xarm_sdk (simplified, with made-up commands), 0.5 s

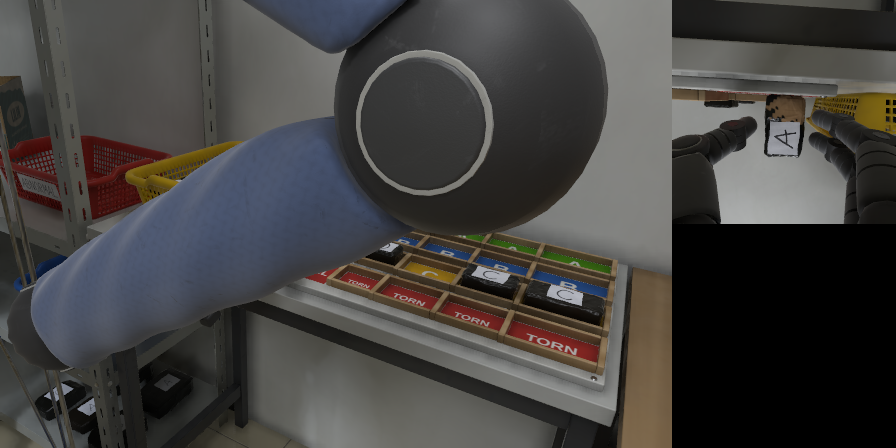R 422 -283 48, 97 11 -21, -11 99 1, 65, tips 0 -44 176, 15 43 178, -15 43 178. Base. Camera -123 -772 398, 76 52 -39, 59 -81 5
arm.set_servo_cartesian([421.5, -283.4, 47.9, 178.5, 78.0, -174.8])
arm.set_gripper_position(361)
arm.move_thumb(0.0, -44.4, 176.4)
arm.move_index(15.2, 42.8, 178.3)
arm.move_middle(-15.2, 42.9, 178.1)
base.move(0.0, 0.0, 0.0)

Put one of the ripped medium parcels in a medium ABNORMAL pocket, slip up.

arm.set_servo_cartesian([418.8, -283.3, 45.2, 162.7, 88.7, -190.6])
arm.move_thumb(0.0, -44.2, 176.4)
arm.move_index(15.2, 43.1, 178.3)
arm.move_middle(-15.2, 43.2, 178.1)
base.move(0.0, -0.1, 0.0)
